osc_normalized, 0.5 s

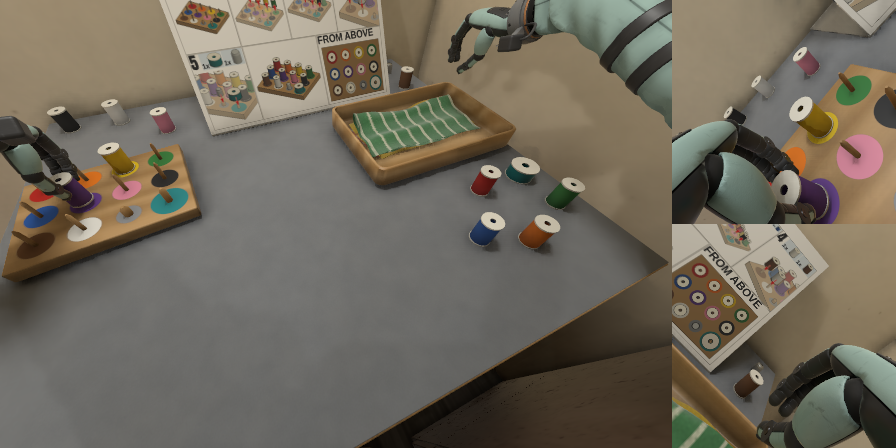R 850 -234 107, 34 14 -93, 85 38 37, 14, tips 13 26 104, 17 53 105, 4 53 105. L 565 379 62, 0 1 -100, -92 -40 0, 23, tips 13 -20 105, 18 -55 105, 3 -55 105. Base. Head 0 28. Camera 304 1 315, 60 0 -80, 0 -100 0

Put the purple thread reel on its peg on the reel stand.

[0.000, 0.000, 0.000, 0.000, 0.000, 0.000, 0.64, 0.000, 0.000, 0.000, 0.000, 0.000, 0.000, 0.000, 0.000, 0.000, 0.001, -0.006, -0.042, 0.000, 0.000, 0.000, 0.81, 0.000, 0.000, 0.000, 0.000, 0.000, 0.000, 0.000, 0.000, 0.000, 0.000, 0.000, 0.000, 0.000, 0.000]
